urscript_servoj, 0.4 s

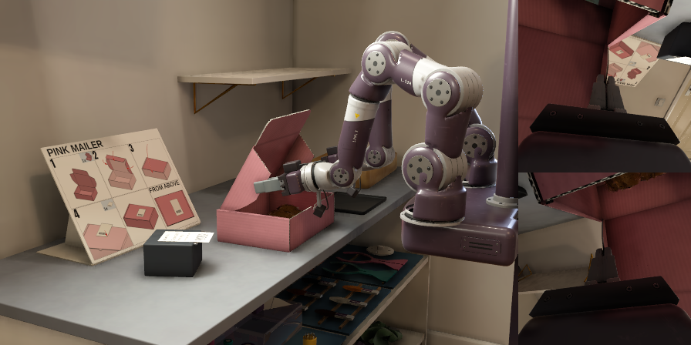R joints -18 29 13 141 23 -78 2, 493 -137 958, 96 -9 -26, 10 100 2, 2. L joints -17 -11 70 105 23 -61 -4, 497 134 957, 97 6 -24, -7 100 -4, 6. Torso joints 631. Base. Camera -262 1520 1303, 47 -86 -19, -88 -48 0
servoj([-0.3184, 0.5040, 0.2283, 2.4610, 0.4038, -1.3584, 0.0436]) # right
rq_move(248) # right
servoj([-0.3024, -0.1947, 1.2227, 1.8350, 0.4062, -1.0674, -0.0661]) # left
rq_move(238) # left
set_torso([0.631])
set_base([0.000, 0.000, 0.0000])

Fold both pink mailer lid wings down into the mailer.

servoj([-0.2980, 0.7723, 0.4369, 2.3167, 0.3769, -1.9295, 0.1229]) # right
rq_move(255) # right
servoj([-0.2784, 0.0956, 1.3745, 1.7002, 0.3057, -1.6106, 0.0340]) # left
rq_move(255) # left
set_base([0.000, 0.000, 0.0003])
